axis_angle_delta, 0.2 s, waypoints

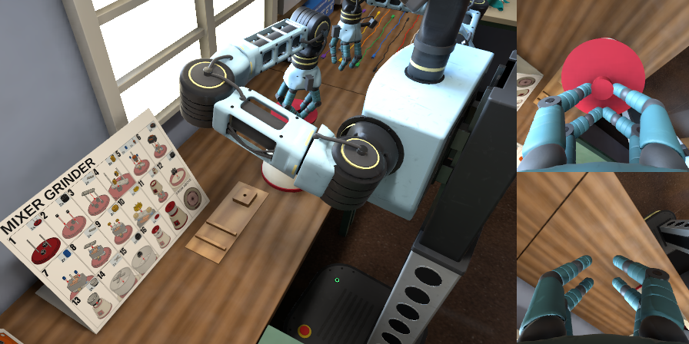R 364 -379 202, 0 0 -100, -83 56 0, 27, tips 19 -22 131, 19 21 131, -19 22 131, -19 -22 131. L 322 -34 234, 4 3 -100, -63 -78 -4, 23, tips 19 18 131, 19 -20 131, -19 -6 127, -19 6 127. Base. Camera -68 674 815, 42 -57 -70, -81 -58 0

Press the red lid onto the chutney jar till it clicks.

right gripper: 2.7; index: 0.0 0.0 0.0; middle: 0.0 0.0 0.0; ring: 0.0 0.0 0.0
left position: 0.0 0.1 -0.4; gripper: 0.8; thumb: 0.0 -1.6 -0.6; index: 0.0 2.6 -1.1; middle: 0.0 1.0 -0.5; ring: 0.0 -1.0 -0.5
base: 0.0 0.0 0.0
